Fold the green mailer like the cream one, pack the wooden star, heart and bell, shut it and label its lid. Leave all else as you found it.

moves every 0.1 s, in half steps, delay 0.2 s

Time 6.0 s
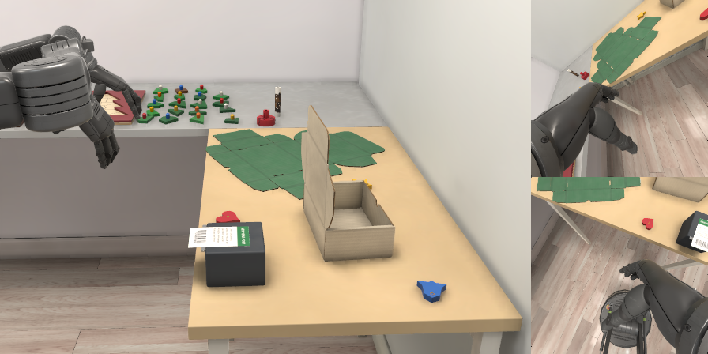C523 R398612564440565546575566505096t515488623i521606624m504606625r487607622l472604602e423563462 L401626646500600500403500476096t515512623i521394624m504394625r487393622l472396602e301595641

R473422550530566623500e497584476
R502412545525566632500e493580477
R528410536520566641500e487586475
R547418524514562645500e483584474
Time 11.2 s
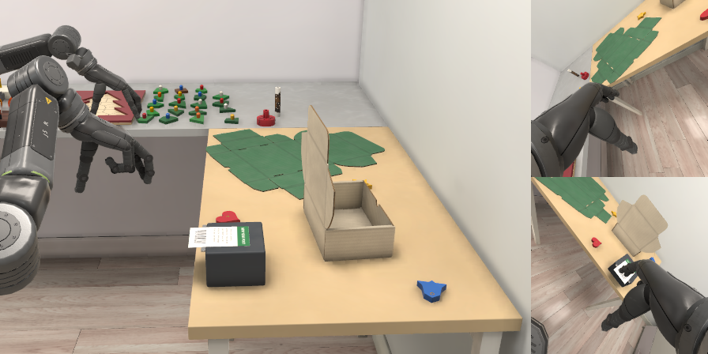C523 R430612508500600500591500541096t515488623i523606624m506606625r490540568l478538563e410600427 L401626645500600500403500476096t515512623i521394624m504394625r487393622l472396602e301595641

Rl500501497 Li501500500r500505501
Lm501500500r500528499l501515506
Li502500500m502500500r501560478l505546502
Lr502557452l507562477
Lr505531448l505545454
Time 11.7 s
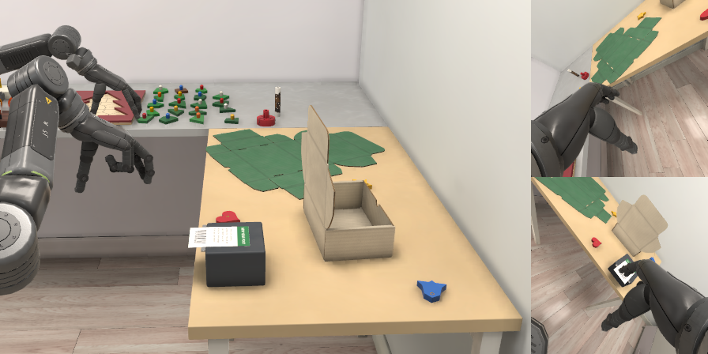C523 R430612508500600500591500541096t515488623i523606624m506606625r490540566l478539560e410600427 L401626645500600500403500476096t515512623i522395624m505394625r487414622l473406607e301595641

Lr502506469l504516459
Lr500500490l501501482
Lr500500498l500499494
Lr500500499l500499497 B501501500
